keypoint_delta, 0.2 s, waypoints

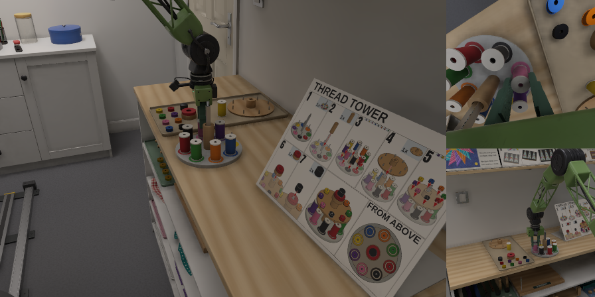R -65 496 1050, 0 100 0, -18 0 98, 30. Base. Camera 1369, 0 48 88, 100 0 0

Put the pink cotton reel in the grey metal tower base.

R499503501496500527506500468 B500499500
